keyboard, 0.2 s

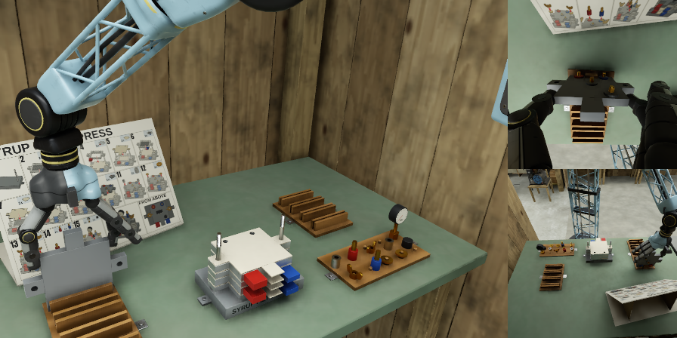R -317 494 704, 2 100 1, 83 -3 55, 120, tips 0 -74 177, 30 106 171, 0 70 179, -30 110 169. Base. Camera 1481, 2 40 91, 100 -6 0

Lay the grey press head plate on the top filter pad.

> x15 index 0 -1 0 ring 0 -4 2
